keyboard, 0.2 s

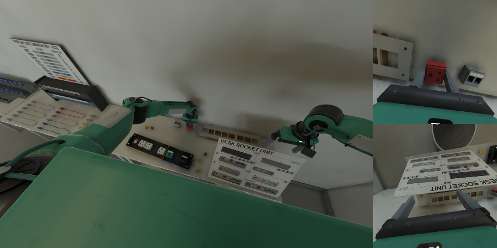R 417 514 229, 0 100 -1, -97 0 24, 110. L 27 814 551, 1 100 0, -98 1 20, 47. Base. Head 14 55. Camera 857, 0 82 57, 100 0 0

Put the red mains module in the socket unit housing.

L> a3 r43 s2 q1 x10
